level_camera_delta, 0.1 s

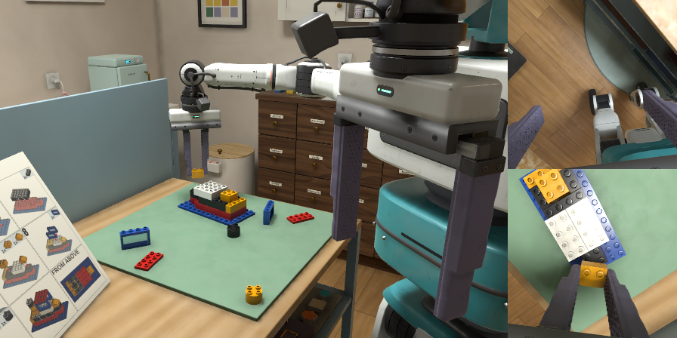R -153 407 1167, 0 100 0, -97 0 -25, 30. L 122 209 359, 0 100 0, -42 0 91, 128. Base. Camera 1354, 0 33 94, 100 0 0

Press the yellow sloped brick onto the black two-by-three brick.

R501499495500481500470 B500500500
